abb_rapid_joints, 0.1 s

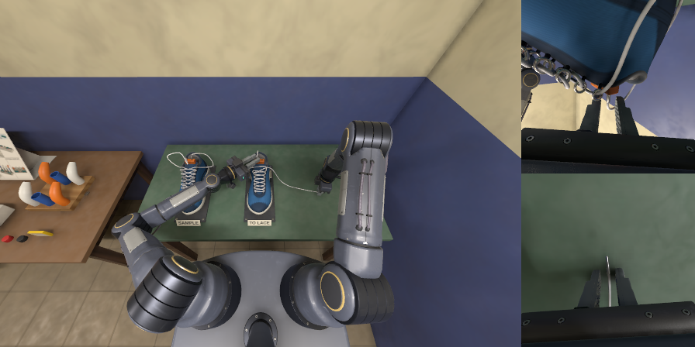R joints -1 61 -28 88 9 30 -102, 504 -306 12, 0 0 -100, -99 15 0, 20. L joints 57 100 71 103 -43 1 -74, 575 25 191, 62 -79 -1, 79 62 0, 19. Torso joints 578. Base. Head 0 54. Camera 47 0 802, 59 0 -81, 0 -100 0
T_ROB_R: MoveAbsJ [-1.1,60.7,-27.9,88.0,9.2,30.0,-101.9], vmax, fine, tool0;
T_ROB_R: g_MoveTo 19.6;
T_ROB_L: MoveAbsJ [57.1,99.9,70.8,102.9,-42.9,0.6,-74.4], vmax, fine, tool0;
T_ROB_L: g_MoveTo 19.0;
Set_torso [578.0];
Set_base [0.0,0.0,0.0];
Set_head [0.0,54.0];

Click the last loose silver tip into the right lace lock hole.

T_ROB_R: MoveAbsJ [-1.1,60.8,-27.9,87.9,9.2,30.0,-101.8], vmax, fine, tool0;
T_ROB_R: g_MoveTo 0.0;
T_ROB_L: MoveAbsJ [57.0,99.9,70.7,102.9,-42.9,0.5,-74.3], vmax, fine, tool0;
Set_base [0.0,0.1,0.0];
